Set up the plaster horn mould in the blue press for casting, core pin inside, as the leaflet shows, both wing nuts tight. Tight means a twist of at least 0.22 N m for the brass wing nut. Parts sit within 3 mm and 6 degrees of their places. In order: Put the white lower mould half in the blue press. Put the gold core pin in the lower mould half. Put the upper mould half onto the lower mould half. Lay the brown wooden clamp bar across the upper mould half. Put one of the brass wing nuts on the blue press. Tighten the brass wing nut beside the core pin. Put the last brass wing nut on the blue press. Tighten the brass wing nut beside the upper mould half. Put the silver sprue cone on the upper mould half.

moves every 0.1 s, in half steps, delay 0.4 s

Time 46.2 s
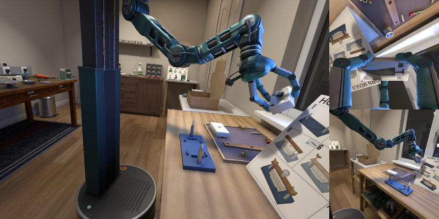C517 R587520375562577483574450545068t500460652i534520651m458524653e514492429

R395550516500470546500
R393546518502472548500
R393546522506474546500
R405538521507478540500
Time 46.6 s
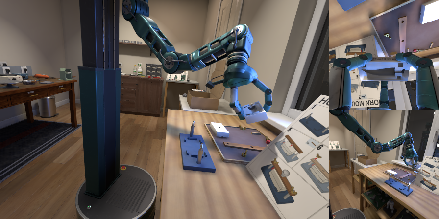C517 R568532377539591490572476565068t500460652i534520651m458524653e509499431

R419532521507482534500t500504499i494497499m514492497
R441522516505488526500
R460514511503494516500
R482506505502496508500
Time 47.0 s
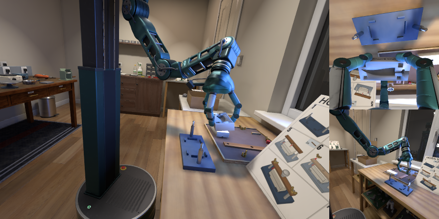C517 R545542381509600496561498579068t500461652i534520651m458524653e501507435

hold
R500498500500500500500
hold
hold
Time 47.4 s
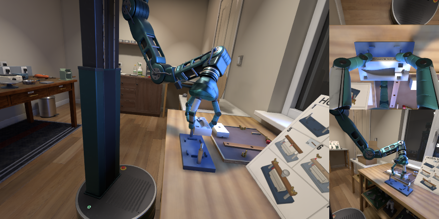C517 R531547384490600500553505585068t500461652i534520651m458524653e497511438

R502508500500500498500
R502520500500500494500
R500540500498502492500
R500556500498502492500
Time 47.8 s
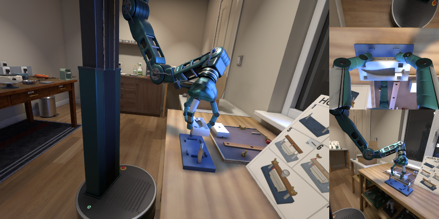C517 R530548384489599500552505585068t500461652i534520651m458524653e496512438

R498562502
R500556500
R500540500
R500522500
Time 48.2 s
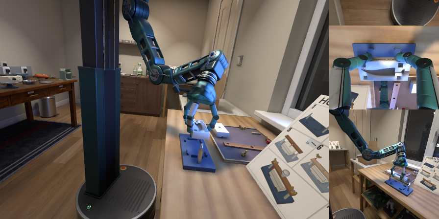C517 R530552384492600500553504585068t500461652i534520651m458524653e495513439

hold
hold
hold
hold
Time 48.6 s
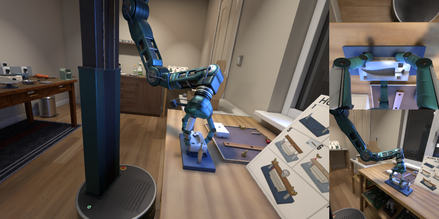C517 R530564384494600500553504585068t500461652i534519651m458524653e492515441

R500500500
hold
R500502500
R500502500498500498500
R500504500
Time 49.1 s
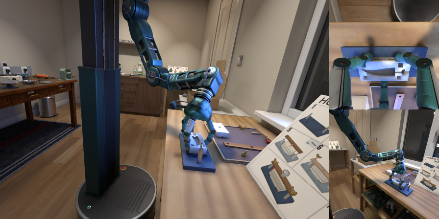C517 R530565384494600500553504585068t500461652i534519651m458524653e492515441

R500508502
R500510502
R500508500
R500506500
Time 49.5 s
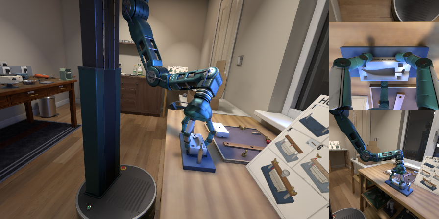C517 R530565384495600499553504584068t500461652i534519651m458524653e492515441

R500506500t500503500m514492498
R500500500
hold
hold
